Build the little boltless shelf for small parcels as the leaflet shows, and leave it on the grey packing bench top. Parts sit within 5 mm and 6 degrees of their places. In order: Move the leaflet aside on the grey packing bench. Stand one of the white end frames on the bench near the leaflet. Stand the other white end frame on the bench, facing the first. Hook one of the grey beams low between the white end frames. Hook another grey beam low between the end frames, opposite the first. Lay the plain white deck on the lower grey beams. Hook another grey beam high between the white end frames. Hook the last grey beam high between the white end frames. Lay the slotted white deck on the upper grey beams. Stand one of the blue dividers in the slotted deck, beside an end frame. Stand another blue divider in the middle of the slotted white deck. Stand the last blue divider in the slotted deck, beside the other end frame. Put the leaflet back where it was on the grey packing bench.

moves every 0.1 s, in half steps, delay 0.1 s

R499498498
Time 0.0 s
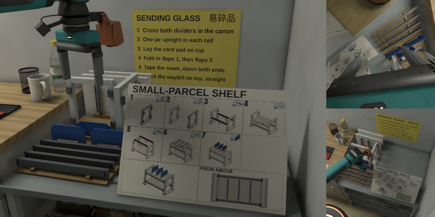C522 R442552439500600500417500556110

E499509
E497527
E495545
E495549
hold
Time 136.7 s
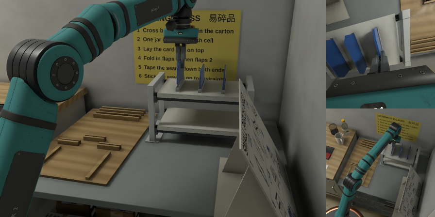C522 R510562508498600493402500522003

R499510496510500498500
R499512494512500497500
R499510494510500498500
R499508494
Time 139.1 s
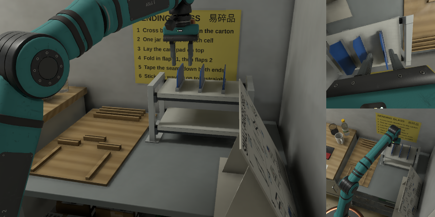C522 R511556500505600502402505521044

R533478354511496473500
R531478355511496473500
R532476355511496473500
R530476355511496475500
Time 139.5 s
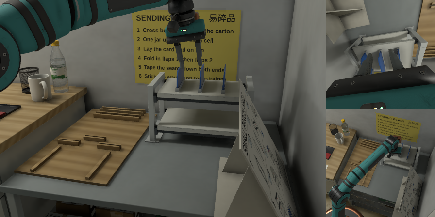C522 R517552475520598509404518520044

R530478355509496474500
R530478353509496474500
R529478356509496474500
R529478356511496473500
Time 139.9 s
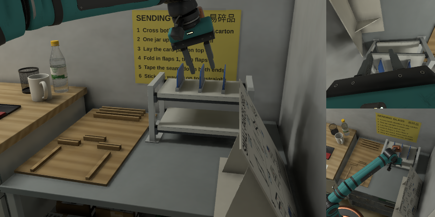C522 R523548446536592517407533519044

R530482355511496473500
R533492359509498474500
R536512378508498478500
R539534406505498485500
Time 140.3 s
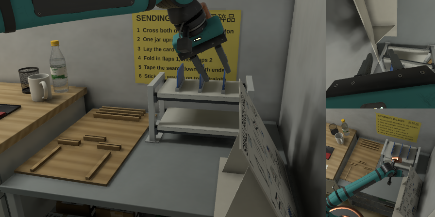C522 R528546424547585523412544519044

R535544443502500491500
R528540469
R514524489
hold
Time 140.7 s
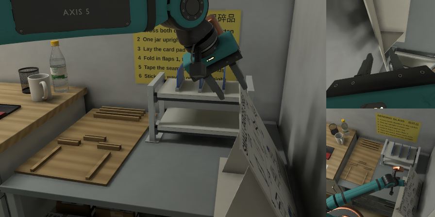C522 R535552411553581526415550520044

hold
hold
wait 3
R516528496
R533556492
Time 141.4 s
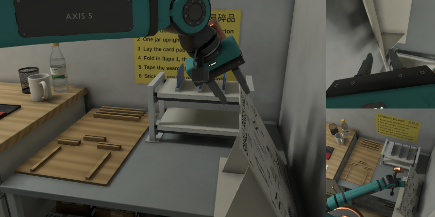C522 R535554411553581525416550520044

R543572490
R535560490
R517534492
hold
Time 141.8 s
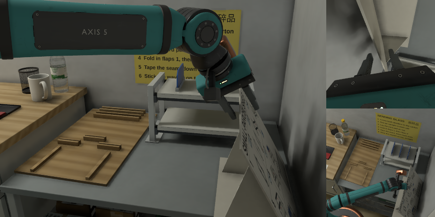C522 R542565410553581525416550520044

hold
hold
R498496500500500500460
R498496500500500500460
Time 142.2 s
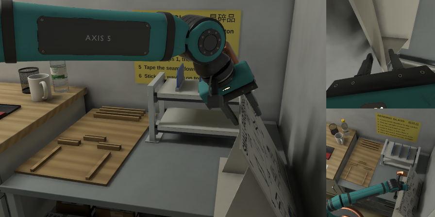C522 R543566409553581525416550520044

R498496500500500500468
hold
R498498498
hold
R498488498
R498470498
